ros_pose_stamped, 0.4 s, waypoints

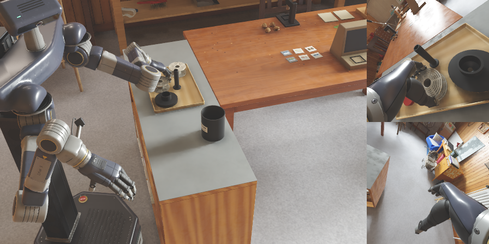R 391 -451 364, 0 0 -100, 100 0 0, 96, tips 15 -12 123, 21 106 124, 4 106 125, -13 107 122, -28 104 102. L 331 541 39, 0 0 -100, -86 -52 0, 81, tips 15 1 125, 21 -98 125, 4 -93 125, -12 -91 122, -27 -92 108. Base. Camera 726 -1185 1251, -13 76 -64, 99 13 -4
right_pose: {position: {x: 0.3909, y: -0.4506, z: 0.3639}, orientation: {x: -0.707, y: -0.707, z: 0.000, w: 0.001}}
right_gripper: {position: 0.0960}
right_thumb: {thumb_x: 0.0149, thumb_y: -0.0120, thumb_z: 0.1231}
right_index: {index_x: 0.0211, index_y: 0.1056, index_z: 0.1242}
right_middle: {middle_x: 0.0039, middle_y: 0.1063, middle_z: 0.1253}
right_ring: {ring_x: -0.0125, ring_y: 0.1067, ring_z: 0.1216}
right_little: {little_x: -0.0282, little_y: 0.1043, little_z: 0.1022}
left_pose: {position: {x: 0.3307, y: 0.5413, z: 0.0394}, orientation: {x: 0.870, y: -0.492, z: 0.000, w: 0.002}}
left_gripper: {position: 0.0814}
left_thumb: {thumb_x: 0.0146, thumb_y: 0.0007, thumb_z: 0.1248}
left_index: {index_x: 0.0215, index_y: -0.0980, index_z: 0.1251}
left_middle: {middle_x: 0.0040, middle_y: -0.0935, middle_z: 0.1253}
left_ring: {ring_x: -0.0124, ring_y: -0.0914, ring_z: 0.1216}
left_little: {little_x: -0.0271, little_y: -0.0918, little_z: 0.1083}
base: {forward: 0.0000, left: 0.0000, turn_left: 0.000}

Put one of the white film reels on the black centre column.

right_pose: {position: {x: 0.3909, y: -0.4511, z: 0.3638}, orientation: {x: -0.707, y: -0.707, z: 0.000, w: 0.001}}
left_pose: {position: {x: 0.3314, y: 0.5416, z: 0.0695}, orientation: {x: 0.870, y: -0.492, z: 0.000, w: 0.002}}
left_gripper: {position: 0.0665}
left_thumb: {thumb_x: 0.0159, thumb_y: -0.0130, thumb_z: 0.1264}
left_index: {index_x: 0.0210, index_y: -0.0851, index_z: 0.1271}
left_middle: {middle_x: 0.0040, middle_y: -0.0921, middle_z: 0.1254}
left_ring: {ring_x: -0.0125, ring_y: -0.0915, ring_z: 0.1216}
left_little: {little_x: -0.0272, little_y: -0.0930, little_z: 0.1082}
base: {forward: 0.0001, left: -0.0005, turn_left: -0.001}
